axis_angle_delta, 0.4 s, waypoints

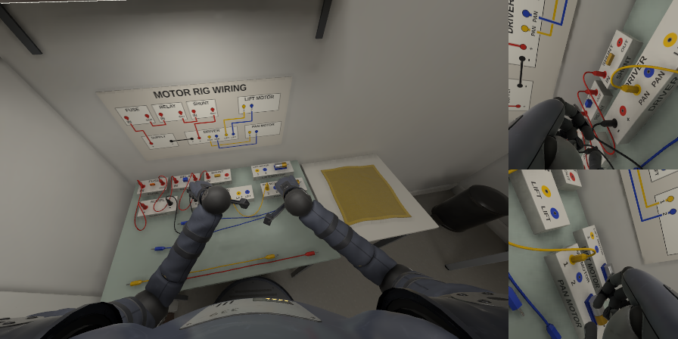R 465 -154 85, 20 -42 -89, 90 43 0, 9, tips 18 30 106, 18 64 107, 7 43 74, -10 40 66, -22 39 59. L 428 191 114, -9 54 -84, -99 -14 2, 6, tips 18 -31 106, 18 -62 108, 6 -43 74, -10 -40 66, -22 -39 59. Base. Camera 126 -3 676, 62 -2 -78, -4 -100 0

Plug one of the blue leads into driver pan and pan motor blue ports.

right position: -0.8 -1.2 -5.0; rotation: -0.91 -0.41 0.05 17.3; gripper: 0.9; thumb: 0.0 -0.1 0.0; index: 0.0 0.0 0.0; middle: 0.0 0.0 -0.1; ring: 0.0 0.0 0.0; little: 0.0 0.0 0.0
left position: -2.2 5.9 -7.6; rotation: 0.47 -0.07 -0.88 25.5; gripper: 0.6; thumb: 0.0 0.0 -0.1; index: 0.0 0.0 -0.1; middle: 0.0 0.0 0.0; ring: 0.0 0.0 0.0; little: 0.1 0.0 0.0
base: 0.0 0.0 0.0
